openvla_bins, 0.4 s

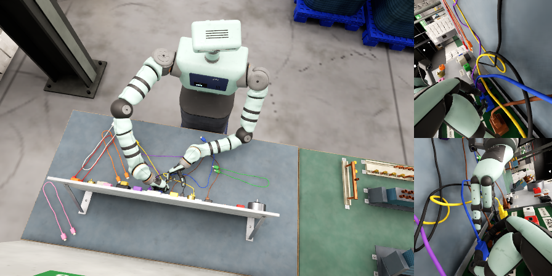R -242 278 1198, -12 71 70, 99 15 1, 6, tips 16 26 91, 15 53 91, 6 38 53. L -178 246 1206, -7 100 -1, 100 7 3, 61, tips 13 11 103, 13 -89 104, 6 -36 62. Base. Camera 1290, 6 -35 -93

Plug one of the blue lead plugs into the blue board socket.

127 128 128 122 124 123 0 128 128 128 128 128 128 128 128 128 122 139 126 128 128 128 191 128 128 128 128 128 128 128 128 128 128 128 128
